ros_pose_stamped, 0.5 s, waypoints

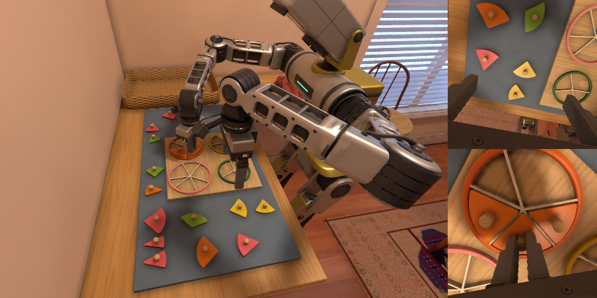R 470 -61 888, -1 0 -100, -66 -75 1, 11. L 400 238 1076, 0 0 -100, 0 -100 0, 110. Base. Camera 531 640 1497, -19 -73 -66, -97 22 4
right_pose: {position: {x: 0.4704, y: -0.0612, z: 0.8882}, orientation: {x: 0.936, y: -0.352, z: -0.003, w: 0.002}}
right_gripper: {position: 0.0113}
left_pose: {position: {x: 0.3996, y: 0.2385, z: 1.0765}, orientation: {x: 1.000, y: 0.000, z: 0.000, w: 0.000}}
left_gripper: {position: 0.1100}
base: {forward: 0.0000, left: 0.0000, turn_left: 0.000}

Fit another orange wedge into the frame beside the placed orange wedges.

right_pose: {position: {x: 0.4704, y: -0.0611, z: 0.8877}, orientation: {x: 0.936, y: -0.352, z: -0.003, w: 0.002}}
right_gripper: {position: 0.0223}
left_pose: {position: {x: 0.3997, y: 0.2384, z: 1.0765}, orientation: {x: 1.000, y: 0.000, z: 0.000, w: 0.000}}
base: {forward: -0.0002, left: 0.0000, turn_left: 0.000}
